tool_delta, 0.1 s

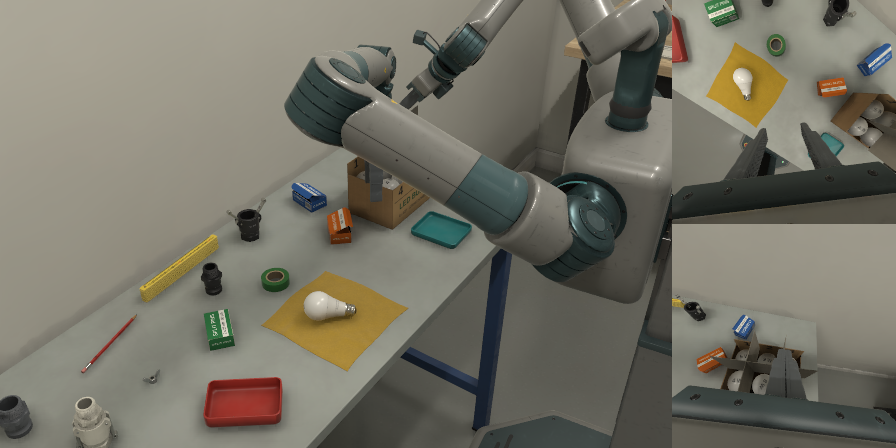R 127 747 1546, -49 76 43, 60 -6 80, 0. L 50 758 1226, 0 100 0, -10 0 99, 62. Base. Camera 993, -2 57 82, 100 3 0

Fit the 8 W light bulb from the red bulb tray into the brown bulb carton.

R499499506 L500500500 B500500500
